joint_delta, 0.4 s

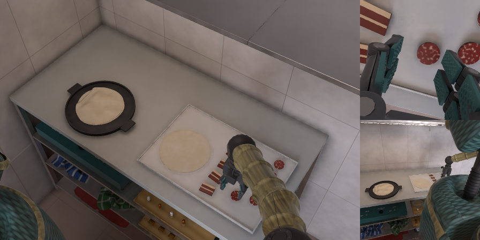R joints 135 49 29 112 -69 -59 41, 677 -343 62, -1 1 -100, 2 -100 -1, 55. Torso joints 552. Camera -17 -600 1340, 51 35 -78, 55 -83 -1

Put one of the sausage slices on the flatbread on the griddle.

R494504485497488511493500
